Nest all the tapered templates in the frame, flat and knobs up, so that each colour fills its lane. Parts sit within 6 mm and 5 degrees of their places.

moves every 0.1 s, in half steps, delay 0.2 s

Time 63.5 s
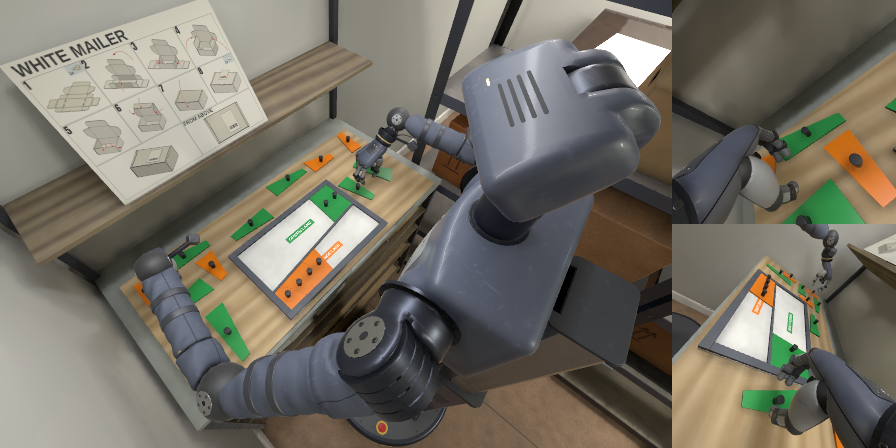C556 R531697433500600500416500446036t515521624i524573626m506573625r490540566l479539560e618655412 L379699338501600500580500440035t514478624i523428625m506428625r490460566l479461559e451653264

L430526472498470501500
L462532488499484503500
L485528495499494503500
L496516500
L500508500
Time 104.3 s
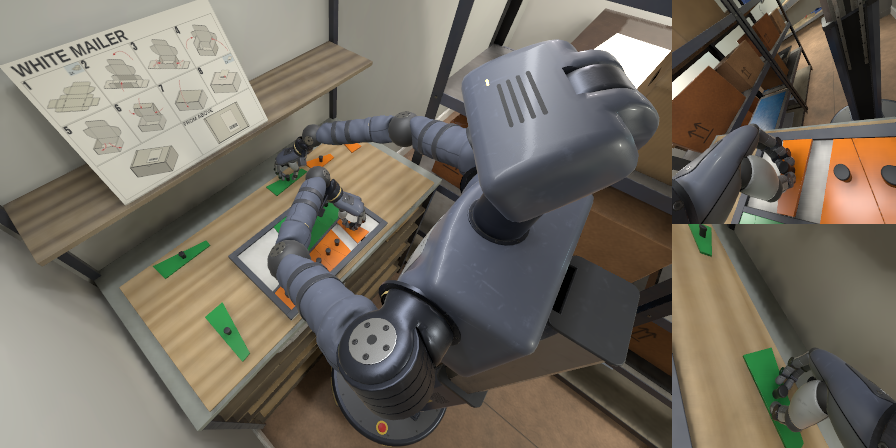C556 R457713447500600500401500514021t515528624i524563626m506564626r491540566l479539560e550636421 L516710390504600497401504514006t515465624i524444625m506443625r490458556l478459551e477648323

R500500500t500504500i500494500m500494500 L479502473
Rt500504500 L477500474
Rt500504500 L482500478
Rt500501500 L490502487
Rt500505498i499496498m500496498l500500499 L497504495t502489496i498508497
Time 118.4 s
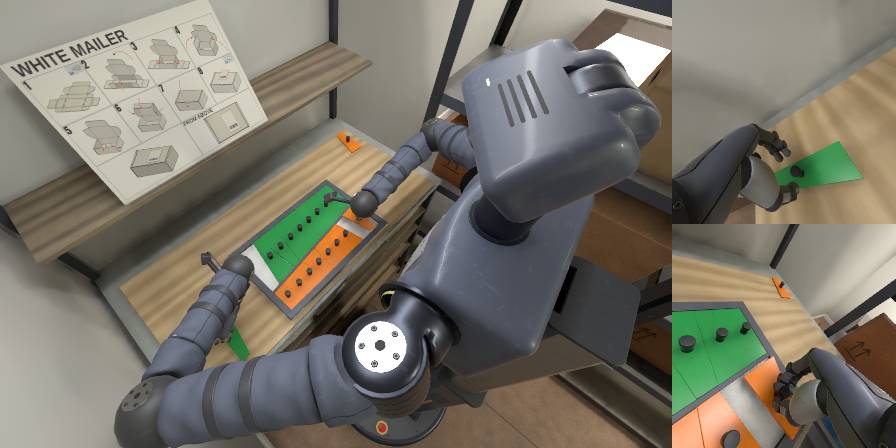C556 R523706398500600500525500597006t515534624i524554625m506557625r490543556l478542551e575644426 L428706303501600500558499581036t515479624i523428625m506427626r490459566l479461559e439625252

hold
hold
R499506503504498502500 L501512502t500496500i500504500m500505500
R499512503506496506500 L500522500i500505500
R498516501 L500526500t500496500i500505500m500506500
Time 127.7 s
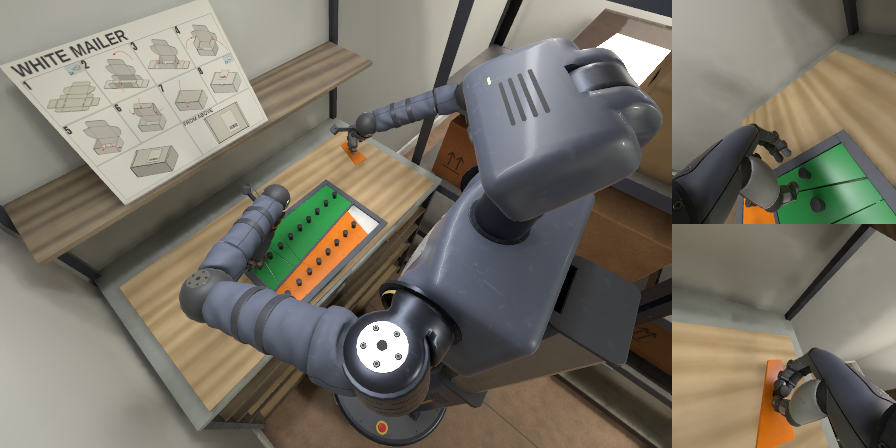C556 R520699465500600501485499599007t516535624i524558625m506555625r490543556l478542551e597616435 L445697351499600501569500572036t515479624i524428625m506428625r490460564l478460558e444627295

R515504358499498498500 L527500491500568500500e484480470
R515502358 L524500490500566500500e484476470
R514502359497496499500e469520500 L524500490499560498500
R513506362e452526498 L519500493499546498500
R514512368 L511500496500528500500
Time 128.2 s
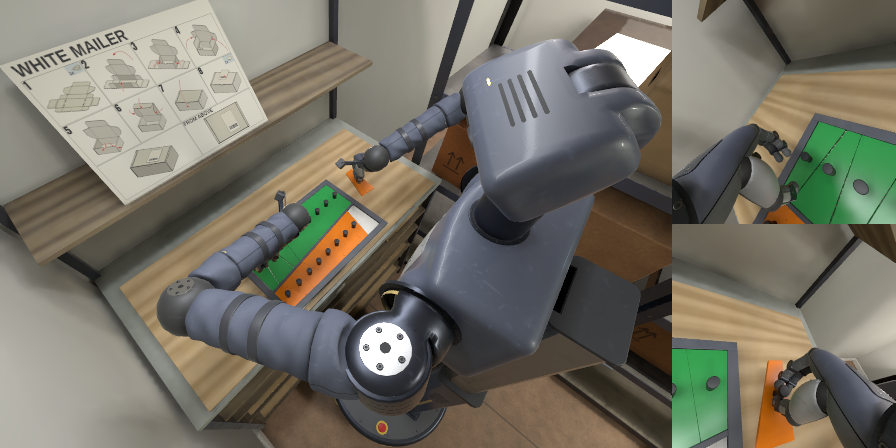C556 R524699427499600501483499599007t516535624i523558625m506555625r490543556l478542551e595620435 L452697348500600500598500520036t515479624i524428625m506428625r490460566l478461559e440621288

R513520392499498498500 L504500500500514500500
R508528428 L502500499
R504530460 L500500500
R502524487
R501512497
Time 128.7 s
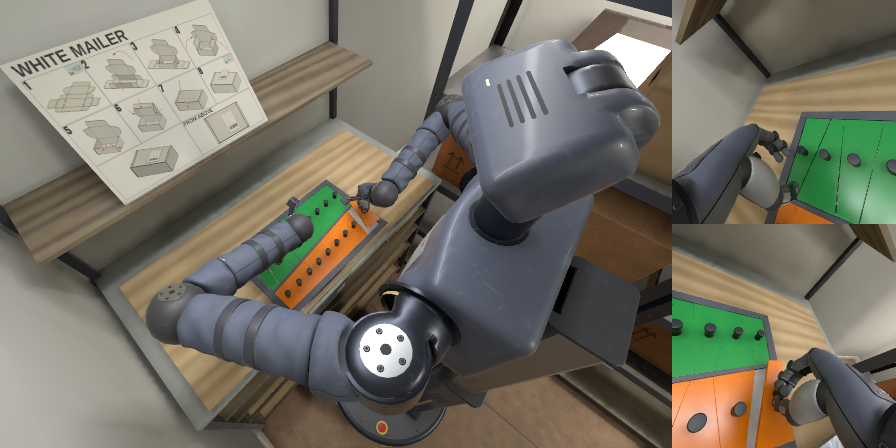C556 R526704402500600500482500598007t516535624i523558625m506555625r490543556l478542551e584629433 L454697348500600500600500506036t515479624i524428625m506428625r490460566l478461559e439620286

R500504500
hold
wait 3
R501500502
hold
hold
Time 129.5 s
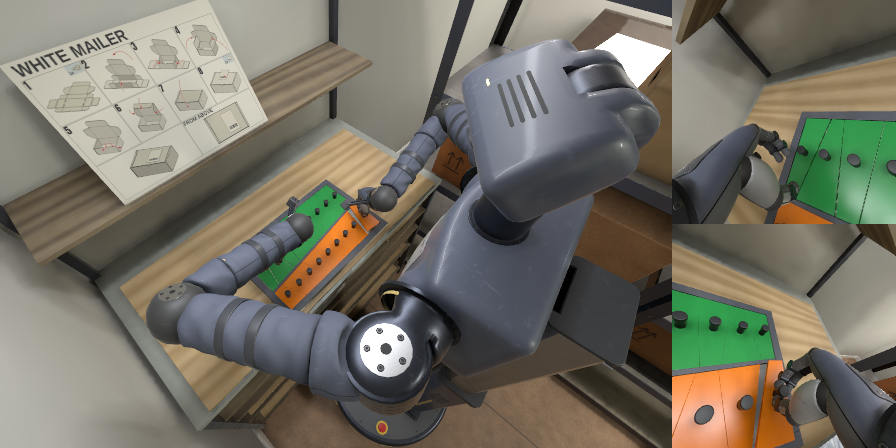C556 R526706402500600500482500598007t516535624i523558625m506555625r490543556l478542551e583632432 L453697348500600500600500506036t515479624i524428625m506428625r490460566l478461559e439620286

hold
R500504500505488504500
R498508501510478508500
R500512500510484508500t499512496m500495498
R502514499507494508500e499506498
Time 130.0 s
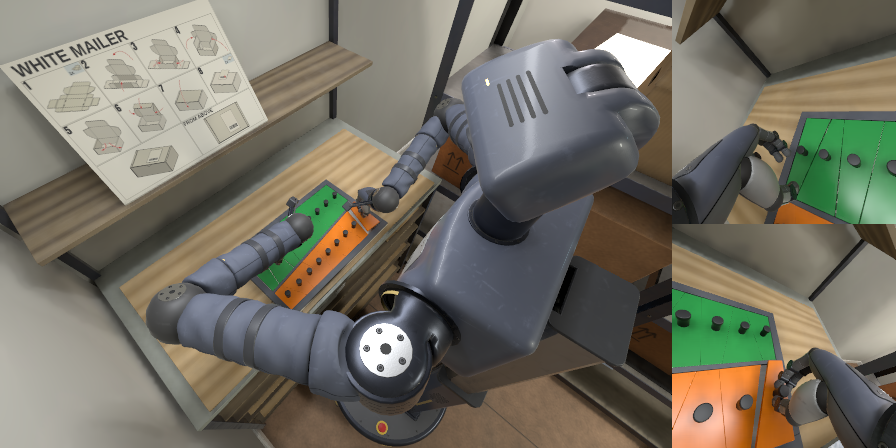C556 R526707402497600503474496596007t516535624i523558625m506555625r490543556l478542551e584632432 L453697348500600500600500506036t515479624i524428625m506428625r490460566l478461559e439620286

R502512499503498505500
R499508498
R503506498
R505504497
R506502499
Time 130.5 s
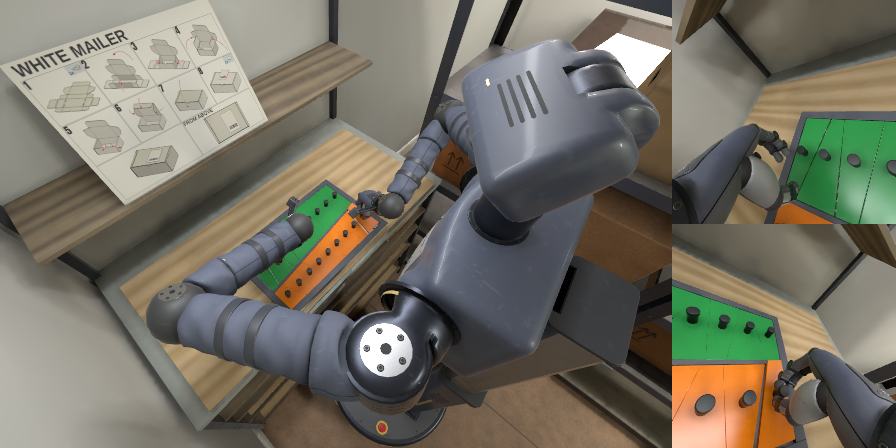C556 R526710402493600507471492595007t516535624i523558625m506555625r490543556l478542551e584633431 L453697348500600500600500506036t515479624i524428625m506428625r490460566l478461559e439620286

R504500500499500498500
R502502499497500495500
R500504500494500494500
R500504500494500494500
R500504500494500494500
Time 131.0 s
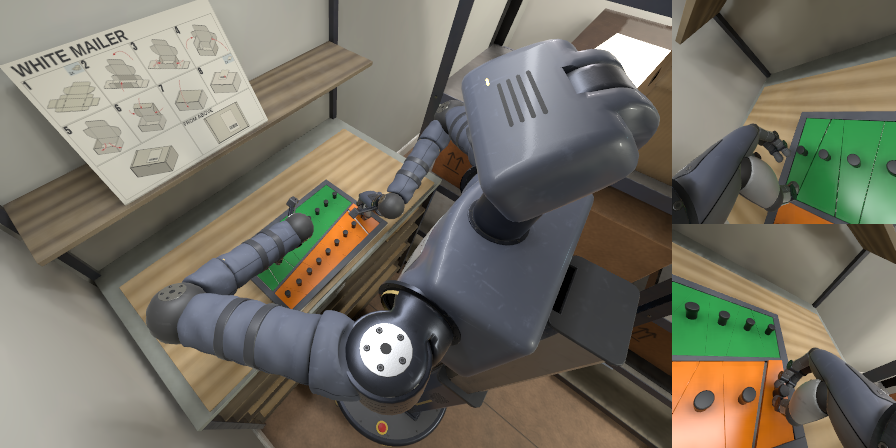C556 R527711402496600504471495596007t516535624i523558625m506555625r490543556l478542551e585633432 L453697348500600500600500506036t515479624i524428625m506428625r490460566l478461559e439620286

R498504501
hold
hold
Rt499509497i499494498m500496498 L500492500
R500500500t500503499i500498499m500499499 L498482497500502500500
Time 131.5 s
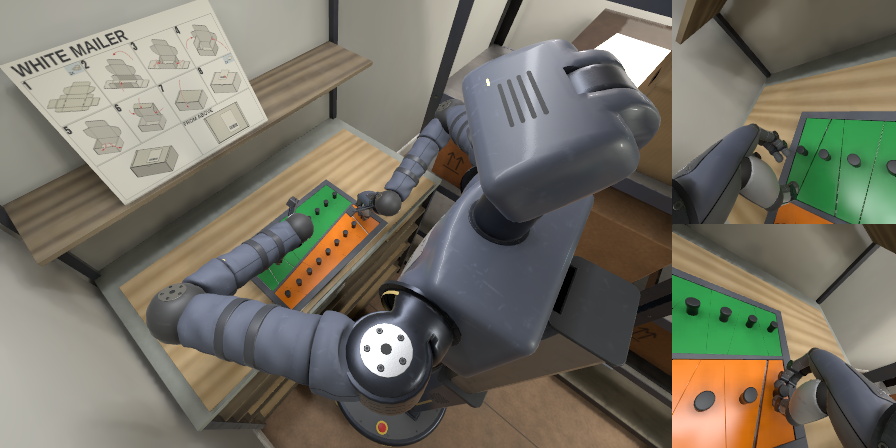C556 R527712402498600502471498596007t516535624i523558625m506555625r490543556l478542551e584632432 L453697348500600500600500506036t515479624i524428625m506428625r490460566l478461559e439620286

Rt500499500i500501500m500501500 L492472484500504500500
R500494500t500498500i500502500m500502500 L485468467500508500500
R500476500t500497500i500504500m500504500 L472474442500516500500
R499450498t500496500i500504500m500505500e502474508 L463486422500520500500e487468396
R499420498t499488500i500512500m500515500r500499502l500499504e507460512 L462494418500520500500e493470390
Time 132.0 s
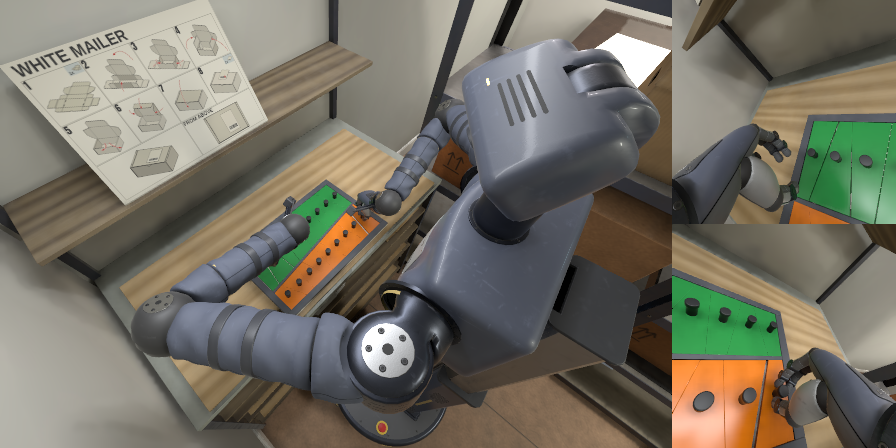C556 R527711402498600502471498596011t516533624i524560625m506557625r490543556l478542551e585632432 L451691343500600500600500501036t515479624i524428625m506428625r490460566l478461559e438616280

R501404502r500498506l500499503e515452514 L468498426500520500500e502478398
R511424514499496498500t499493500r500499504l501498506 L479500450500514500500e505486427
R522456529499490498500l500500503 L490500476500506500500
R532482546499486498500r500500502l500500503 L496500493
R539496558499484498500l500500502
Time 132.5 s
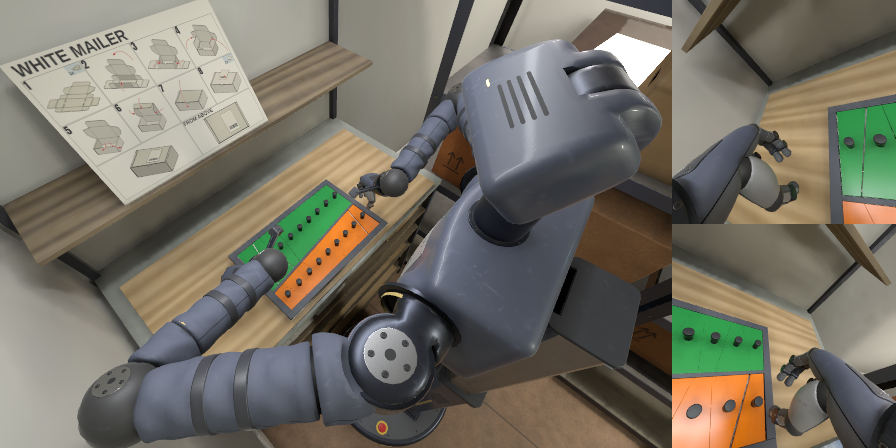C556 R529690405499600501468498595036t515521624i524572625m506572625r490541561l478540556e593620435 L442690324500600500599500484036t515479624i524428625m506428625r490460566l478461559e436610253

R541500557499484498500r500500502 L501498502500500500500
R536500548497484499500r500500502
R524500532498488501500r500500502l501500501
R513500518
Rr500499501
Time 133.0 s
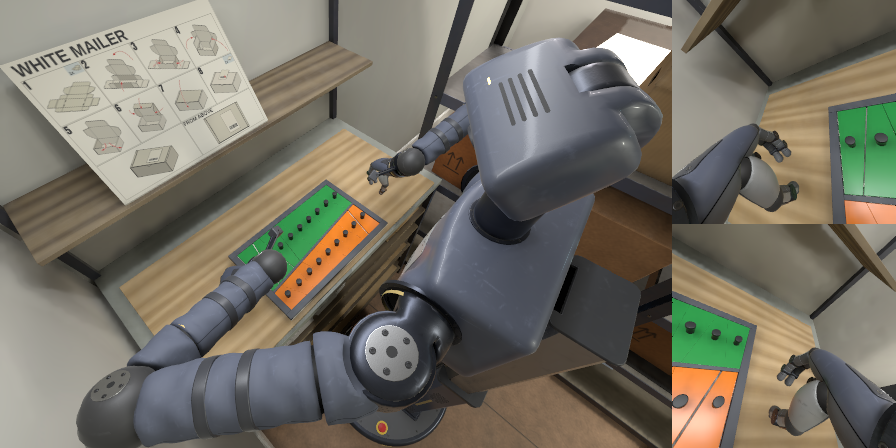C556 R538690418500600500455500589037t515521624i524572625m506573625r490541564l478540558e617612431 L442689324500600500599500484036t515479624i524428625m506428625r490460566l478461559e436609253

R499500503r500499501l500499501
hold
Rr500500501
hold
hold
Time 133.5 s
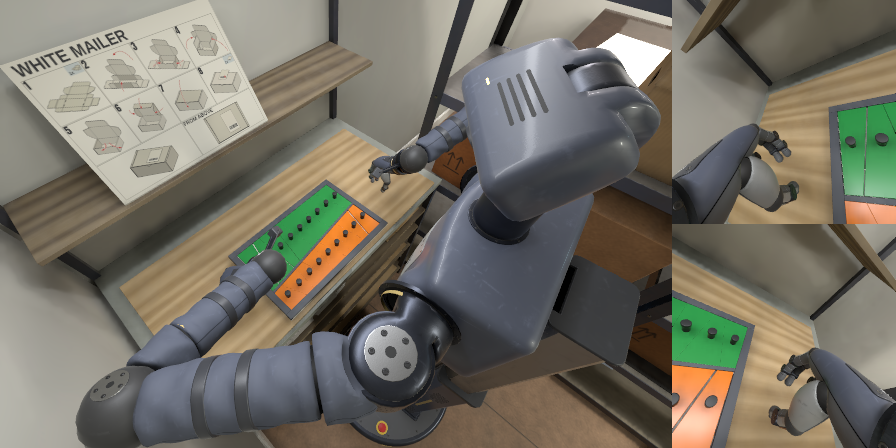C556 R539690419500600500454500589037t515521624i524572625m506573625r490540566l479539560e619612430 L442690325500600500599500484036t515479624i524428625m506428625r490460566l478461559e436609253

hold
hold
hold
hold
hold
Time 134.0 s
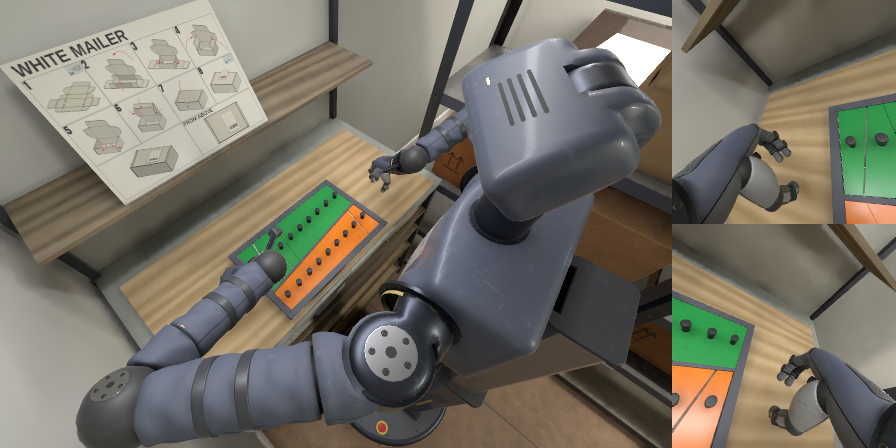C556 R539690419499600500454500589037t515521624i524572625m506573625r490540566l479539560e619612430 L442690325500600500599500484036t515479624i524428625m506428625r490460566l478461559e436609253

hold
hold
hold
hold
hold
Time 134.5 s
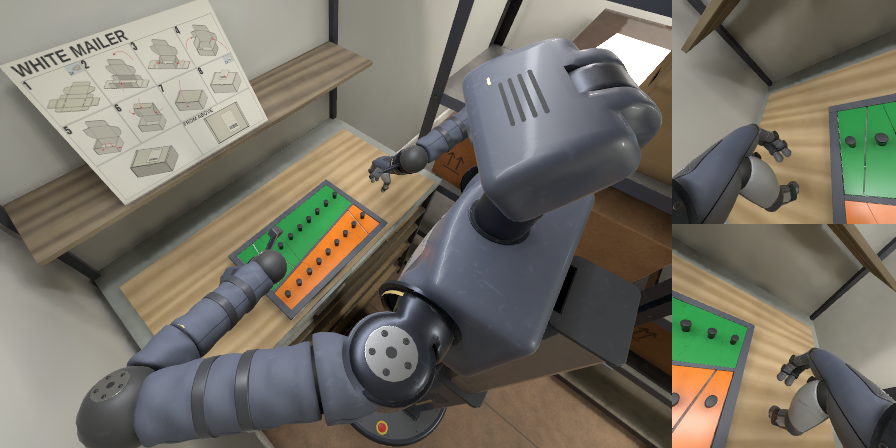C556 R539690419499600500454500589037t515521624i524572625m506573625r490540566l479539560e619612430 L442690325500600500599500484036t515479624i524428625m506428625r490460566l478461559e436609253

done
